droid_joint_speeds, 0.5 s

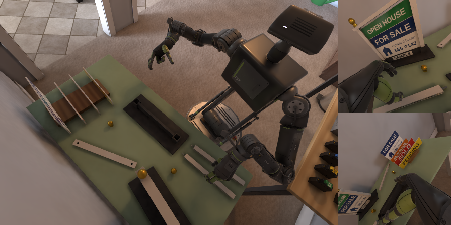R joints -19 47 47 133 83 -67 89, 391 -321 257, 45 86 -23, 76 -51 -39, 96, tips 15 -12 123, 23 106 124, 6 106 125, -10 40 66, -22 39 60. L joints 36 42 -27 130 26 -102 63, 474 236 155, 19 -11 -98, -92 -36 -14, 53, tips 15 -13 124, 24 -81 125, 7 -81 125, -10 -40 66, -21 -39 60. Torso joints 261. Base. Camera 753 171 961, -31 -31 -90, -83 56 10

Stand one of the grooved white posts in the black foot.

[0.00, 0.00, 0.00, 0.00, 0.00, 0.00, 0.00, 0.00, 0.000, 0.000, 0.000, 0.000, 0.000, 0.000, 0.000, 0.000, 0.000, 0.000, 0.000, 0.000, 0.000, 0.000, 0.000, 0.14, -0.08, -0.61, -0.27, -0.32, -0.33, -0.36, 0.44, 0.000, 0.000, 0.000, 0.000, 0.000, 0.000, 0.000, 0.000, 0.000, 0.000, 0.000, 0.000, 0.000, 0.000, 0.000, 0.000, 0.000, 0.000, 0.000]
